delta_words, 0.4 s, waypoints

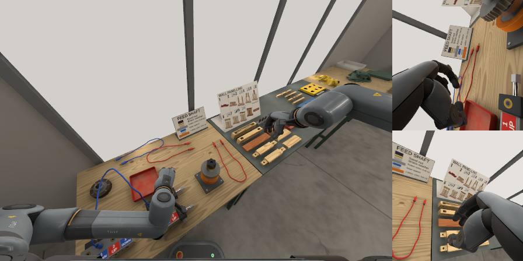R 308 397 372, 0 100 0, 0 0 100, 27, tips 17 25 124, 25 68 124, 6 69 125, -15 69 121. L -150 608 268, -43 86 29, -23 21 -95, 15, tips 17 -25 107, 26 -68 109, 6 -44 75, -13 -40 67. Base. Camera 748, 0 71 70, 100 0 0

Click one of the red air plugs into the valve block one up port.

R right 0t500500499i500500500m500500500r500500500 L right 24 down 35 away 95 tipnear 7 ccw 17 tipright 20 open 1t500500500i500500500m500500500r500500500 B500500500
